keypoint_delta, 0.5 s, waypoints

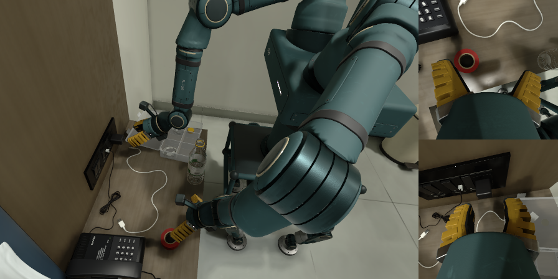R -190 643 633, -81 58 5, 6 0 100, 51. L 10 700 352, -51 81 29, 41 -7 91, 87. Camera 788, 9 71 70, 99 -12 0

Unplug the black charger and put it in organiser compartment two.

R491501497500498499496498490 L474501478509529461539515459
